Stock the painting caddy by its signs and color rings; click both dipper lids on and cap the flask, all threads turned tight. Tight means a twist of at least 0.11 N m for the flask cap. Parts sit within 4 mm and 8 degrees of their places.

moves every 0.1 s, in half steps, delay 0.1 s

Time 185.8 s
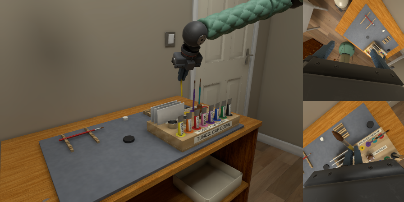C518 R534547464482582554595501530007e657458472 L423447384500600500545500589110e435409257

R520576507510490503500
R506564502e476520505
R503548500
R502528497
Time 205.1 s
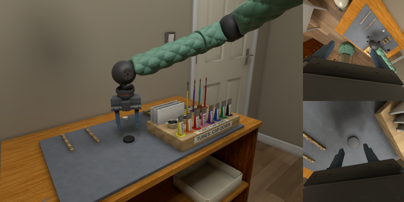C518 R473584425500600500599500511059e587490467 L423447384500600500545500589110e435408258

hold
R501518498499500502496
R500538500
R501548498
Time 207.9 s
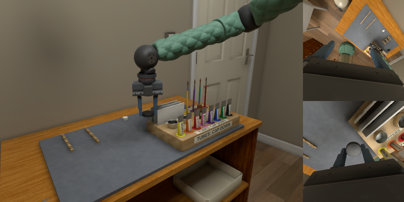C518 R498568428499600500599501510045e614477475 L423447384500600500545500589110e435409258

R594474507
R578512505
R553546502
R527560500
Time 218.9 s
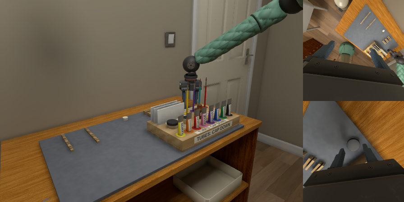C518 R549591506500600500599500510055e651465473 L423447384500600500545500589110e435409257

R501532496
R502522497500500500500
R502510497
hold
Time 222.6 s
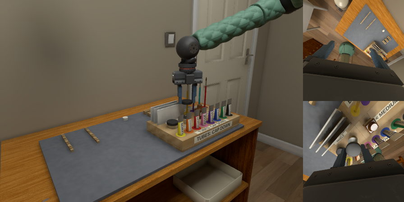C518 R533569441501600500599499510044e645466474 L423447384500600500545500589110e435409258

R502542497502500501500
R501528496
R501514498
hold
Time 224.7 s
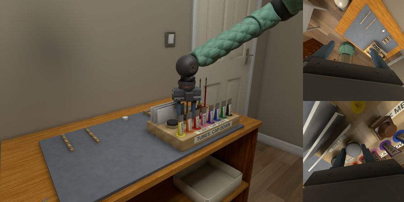C518 R533583441500600499599500511055e642471474 L423447384500600500545500589110e435409258

R501494496
R501484496
R501474496
R502472497
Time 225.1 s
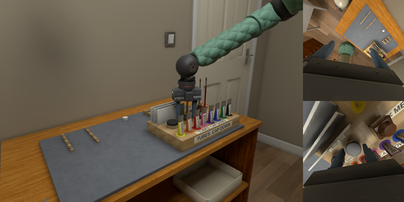C518 R533580440500600499599500511055e642470474 L423447384500600500545500589110e435409257

R501476498
R501484498
hold
hold
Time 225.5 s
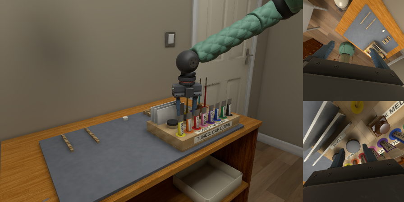C518 R533577440500600499599500511055e643469474 L423447384500600500545500589110e435409258

hold
R500498497502500501461
hold
hold
hold
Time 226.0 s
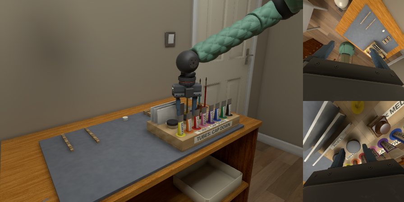C518 R533578440499600500599501511032e643469474 L423447384500600500545500589110e435409257

R501496498
hold
R501498498
R501504498501500498500
R500512500503500500500
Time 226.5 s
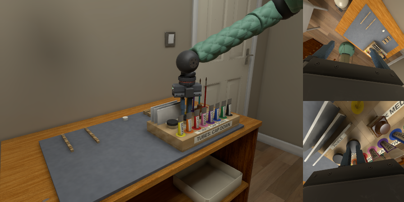C518 R533578440499600500599501510016e643470474 L423447384500600500545500589110e435409258

R500516500
R501516498
R501520498
R503526500e479512502
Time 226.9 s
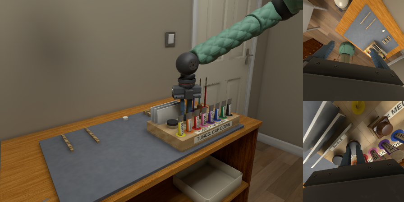C518 R532580441500600501599500510016e642471474 L423447383500600500545500589110e435409258

R503530500
R503536500
hold
R503536500
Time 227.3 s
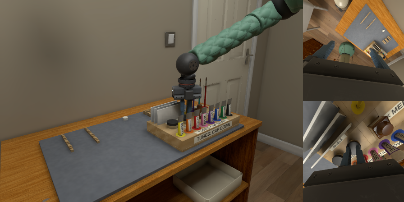C518 R532580441500600501599500510016e641470474 L423447383500600500545500589110e435409259

hold
R503534500
R503524500
R504512498
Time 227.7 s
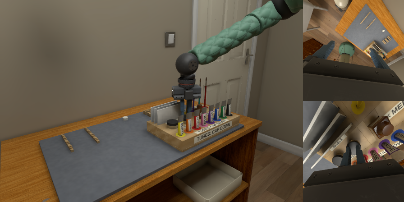C518 R532580441500600500599500511016e641470474 L423447384500600500545500589110e435409259

R504496498
R502482497
R502468497
R504462495
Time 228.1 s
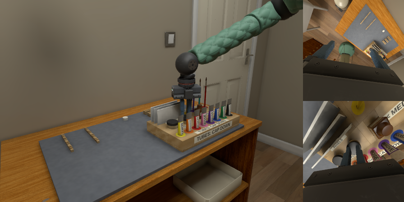C518 R532578441500600500599500511016e643469474 L422448384500600500545500589110e435409258

R505474494
R502488494
hold
hold
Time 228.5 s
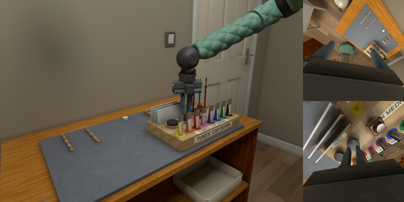C518 R533574440500600501599500511016e644468474 L423447383500600500545500589110e435409257

hold
hold
R501498498
hold
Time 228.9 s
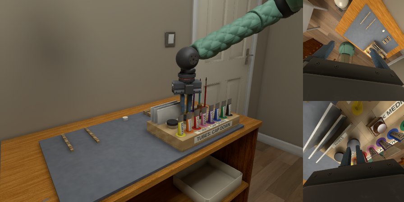C518 R532574441500600501599500510016e644468474 L423447384500600500545500589110e435409258

R502498497
hold
hold
R498494499500498500524
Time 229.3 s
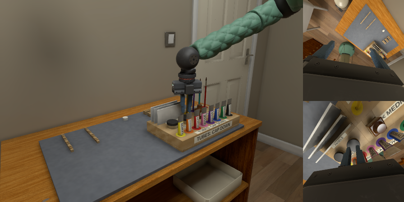C518 R533574441500600501599500510016e644468474 L423447384500600500545500589110e435409258

R490476503500490500500
R477456511500480500500
R453452523500460500500
R431464533501440498500
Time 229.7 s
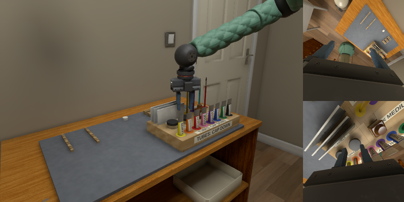C518 R529569443500600500598500521040e642467475 L423447384500600500545500589110e435409257

R414480543501426498500e418512510
R404490549500420500500
R400494551500416500500
R404496549500416500500
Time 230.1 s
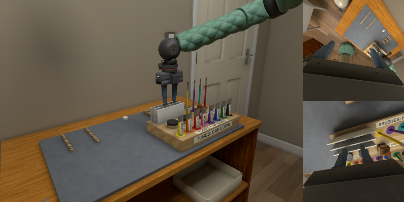C518 R511566452500600500574500567040e627469476 L422447384500600500545500589110e435409258

R404494549502414501500
R407494549502416501500e404514496
R404496549503416500500e396512493
R402496549503416500500e392514488
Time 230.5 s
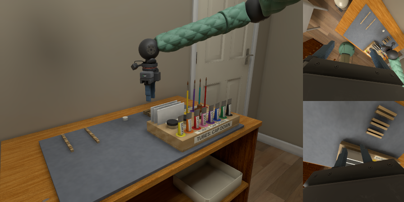C518 R491566463500600500522500598040e609471476 L423447384500600500545500589110e435409257

R404502549502416501500e393518483
R404508549502416501500
R418528544502426501500
R436548533502442501500
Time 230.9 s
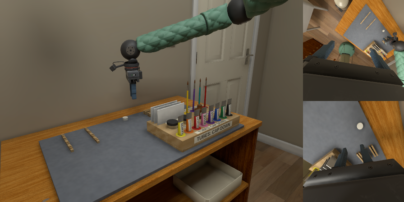C518 R470567474500600500463500593040e591474473 L422447384500600500545500589110e435409257

R459562522502460501500
R477560511502478501500
R495552504e454532478
R501540498
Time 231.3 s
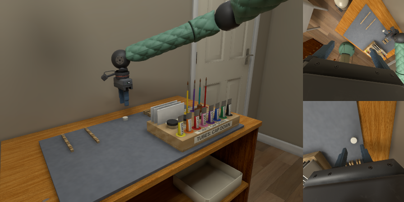C518 R462580478500600500441500581040e582480469 L423447384500600500545500589110e435408257

R501520498502500501500
hold
hold
hold
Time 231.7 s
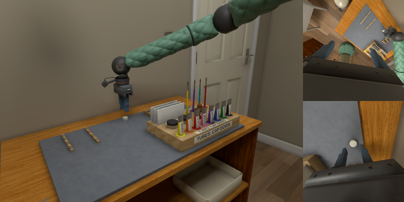C518 R462584479499600501441499581040e581481468 L423447384500600500545500589110e435408257

hold
hold
R502494497
hold
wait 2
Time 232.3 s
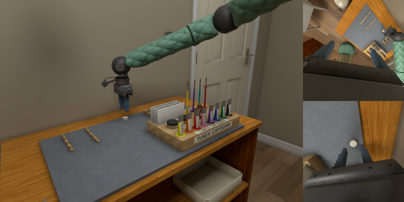C518 R462584478499600501441499581040e581481468 L423447384500600500545500589110e435408257

R502516497500500500496
R502538497498500499500
R502548497
R501542498
R501532498
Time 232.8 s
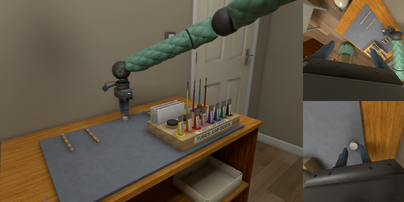C518 R462592478500600500441500581036e579486466 L423447384500600500545500589110e435408257

R502524497
R502510497
hold
hold
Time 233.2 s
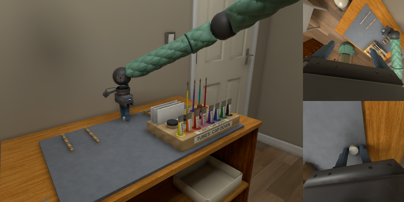C518 R462597478500600500441500581036e578488465 L423447384500600500545500589110e435408257

hold
R501496498501500498464
hold
hold
hold
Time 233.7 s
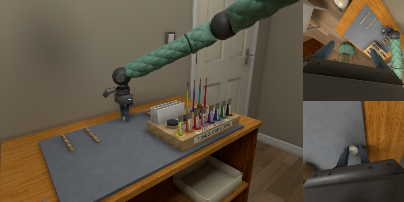C518 R462597478501600500441500581026e578488465 L423447384500600500545500589110e435408257

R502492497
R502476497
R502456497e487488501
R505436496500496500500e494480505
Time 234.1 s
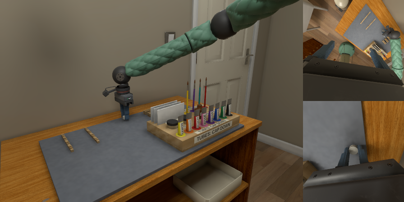C518 R463593479501600500441500581026e579485466 L423447384500600500545500589110e435408257

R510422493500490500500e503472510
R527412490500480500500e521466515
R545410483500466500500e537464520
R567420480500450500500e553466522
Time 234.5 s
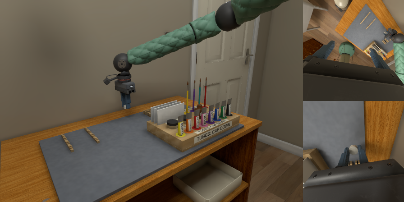C518 R468576477500600501430500571027e588476471 L423447384500600500545500589110e435408257

R581432475498438499500e565468520
R592446473498430499500e571470518
R597454469498426499500
R600458469498424499500
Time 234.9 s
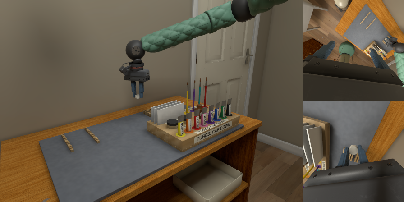C518 R486565472500600500405500531026e607468476 L423447384500600500545500589110e435409257

R600458469500422497500
R600458469500422500500
R601458467500422500500
R600460469498424499500e576472498
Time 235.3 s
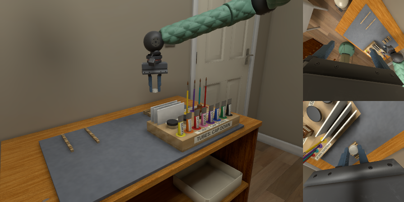C518 R506556466499600501403500476026e627462477 L423447384500600500545500589110e435409257

R600458469500424497500e575470496
R600458469500424497500e578470492
R601458467500422500500
R600462469500424500500
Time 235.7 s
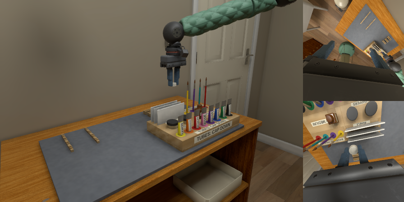C518 R526548460500600501430500429026e647455475 L423447384500600500545500589110e435409257

R601472470498424499500
R593506471498430499500
R581540475498438499500
R556568481501456498500
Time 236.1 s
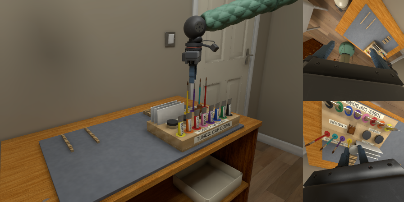C518 R546549454500600500473500404026e664451470 L423447383500600500545500589110e435409257

R527576490500476500500
R512572494500488500500
R505556496
R504540495
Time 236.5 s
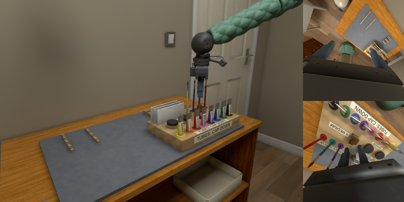C518 R550564453500600500485500401026e662453471 L422447384500600500545500589110e435409258

R504528495
R502512497
hold
hold
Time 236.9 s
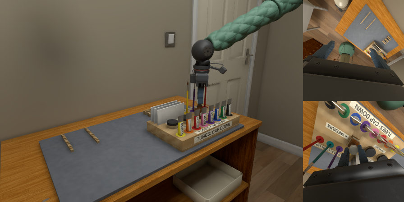C518 R550568453500600500485500401026e661454471 L423447384500600500545500589110e435409257

hold
hold
hold
hold
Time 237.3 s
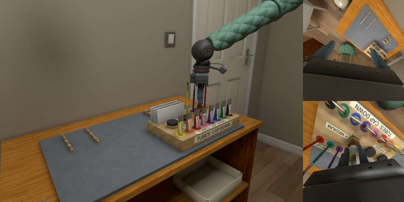C518 R550568453500600500485500401026e661454471 L423447384500600500545500589110e435409258

R500498497
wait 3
R502500497
R502504497500500497500
R502508497
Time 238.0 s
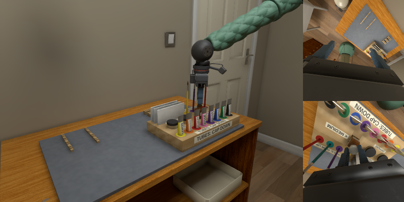C518 R550569453500600500485500401026e660455471 L423447384500600500545500589110e435409258

R502510497
R502512497
R501510498
R501506498
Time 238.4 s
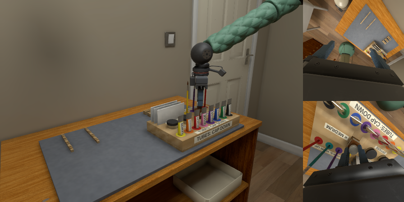C518 R550572453501600500485500401026e659456472 L423447384500600500545500589110e435409258

R501502498
hold
hold
R500502497500524500500
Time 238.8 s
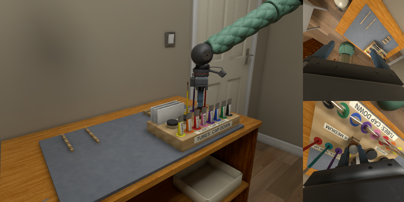C518 R550572453501600500485500401026e659456472 L423447384500600500545500589110e435409258

R500502497500552500500
R500502497500582500500e484504505
R501502498500600500500
R501502498500610500500
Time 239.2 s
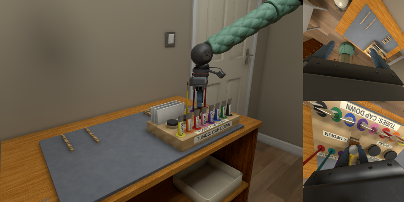C518 R550572453501600499446500416026e659456472 L423447384500600500545500589110e435409258

R501502498500612500500
R501502498502612501500
R501502498502612501500
R501502498500612500500
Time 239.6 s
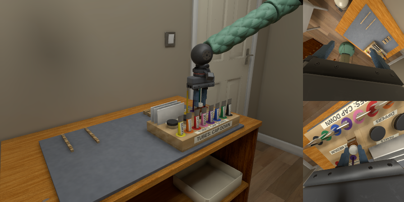C518 R550572453500600499402500479026e660456472 L423447384500600500545500589110e435409258

R501502498500612500500
R501502498500612500500e485506504
R501502498500612500500
R501502498500614500500
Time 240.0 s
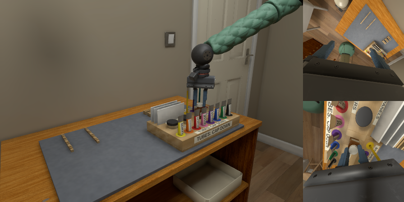C518 R550572453500600499416500555026e660456472 L423447384500600500545500589110e435409258

R501502498500614500500
R501502498500612500500
R501502498500614500500
R501502498500614500500e486504505
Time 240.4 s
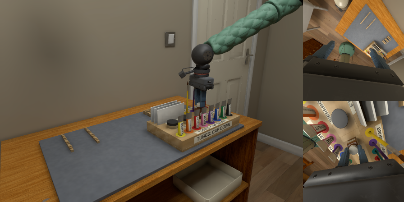C518 R550572453499600500481500598026e660457471 L423447384500600500545500589110e435409258

R501502498500612500500
R501502498500612500500
R501502498500614500500
R502502497500612500500
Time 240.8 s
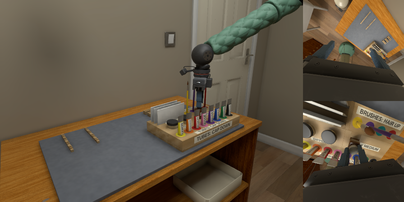C518 R550573453499600500557500582026e660457471 L423447384500600500545500589110e435409258

R502502497500612500500
R502502497500614500500
R502502497500614500500
R502502497500614500500e482508504
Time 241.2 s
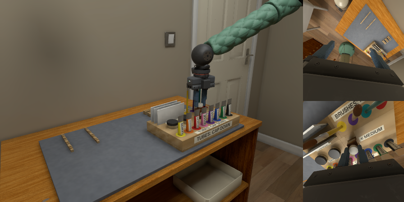C518 R550573453500600501599500516026e660457471 L423447384500600500545500589110e435409258

R502502497500610500500
R501502498500610500500
R501502498500608500500
R500502497500594500500
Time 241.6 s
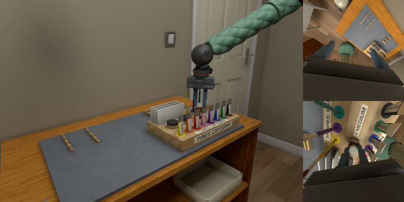C518 R550573453501600501581500442026e660457471 L423447384500600500545500589110e435409258

R500502497500572500500
R501502498500542500500
hold
hold
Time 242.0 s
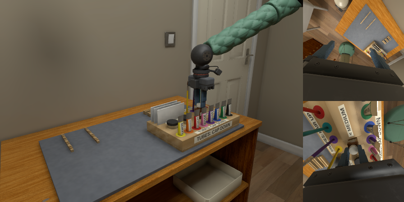C518 R550573453501600500550500413026e660458471 L423447384500600500545500589110e435409258

hold
R500500497500500500510
R500498497500496500500
R501496498500476500500
